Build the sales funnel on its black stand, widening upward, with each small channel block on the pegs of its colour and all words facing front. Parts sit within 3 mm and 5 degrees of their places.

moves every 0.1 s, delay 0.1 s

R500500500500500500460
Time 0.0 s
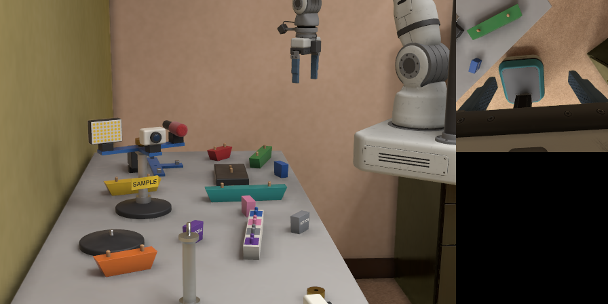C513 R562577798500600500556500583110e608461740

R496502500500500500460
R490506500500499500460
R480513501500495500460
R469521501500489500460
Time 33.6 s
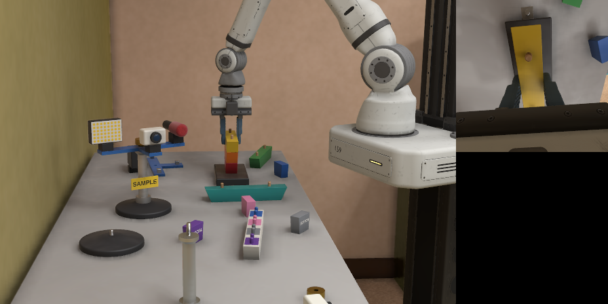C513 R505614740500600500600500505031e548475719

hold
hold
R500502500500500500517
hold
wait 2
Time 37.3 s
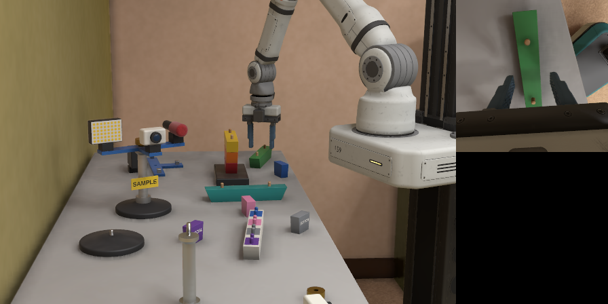C513 R528628787501600500596499473054e557487751

R500519501500500501460
R500513500500500501460
R500509500500500500460
hold
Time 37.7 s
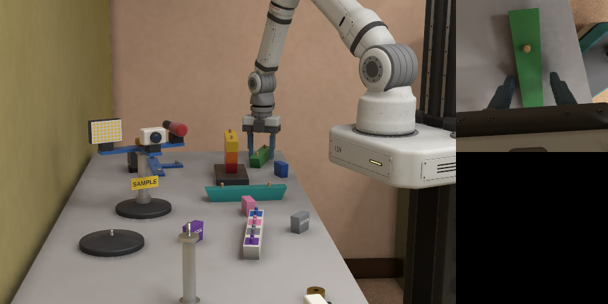C513 R528636787500600500596500473050e554493755

R500501500500500500460
R500500500500500500464
hold
hold
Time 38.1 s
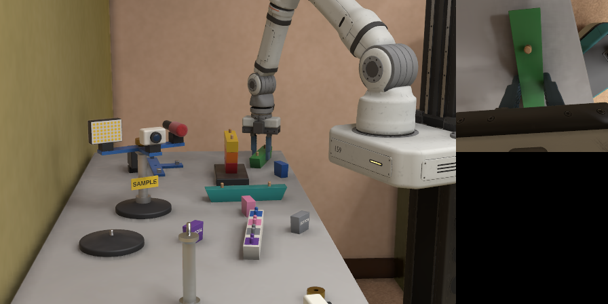C513 R528636787500600500596500473031e554494755

hold
R501493500
R501485499
R500475498500497500500
R500467496500492500500
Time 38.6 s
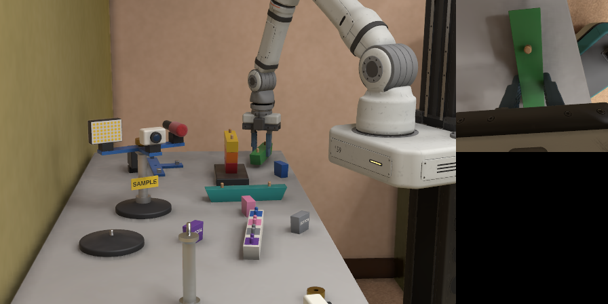C513 R528632787500600500596500474031e555492754

R501465493500480500500
R502467488500469500500
R502473486500462500500
R502477486500458500500
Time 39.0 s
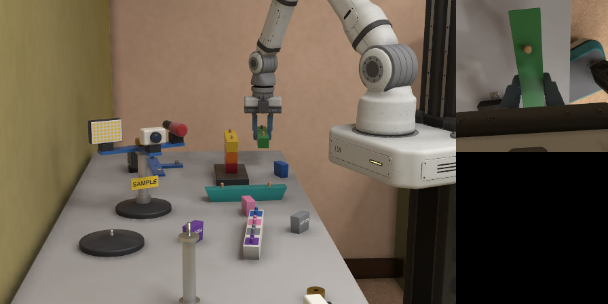C513 R529618783500600501600500507031e560482746

R503480486500456500500
R503482485500456500500
R502483484500456499500
R502483484500455499500
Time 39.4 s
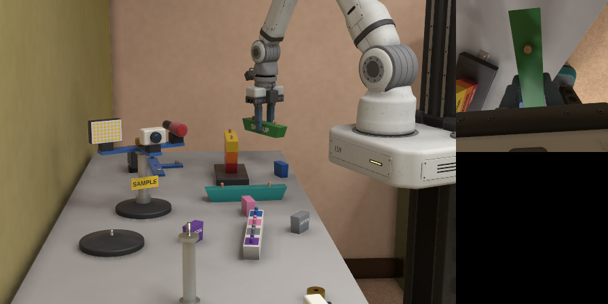C513 R530610777499600501576500565031e564475739

R502484484499455500500
R502484484499456500500
R501485483500456500500
R499485482500455500500
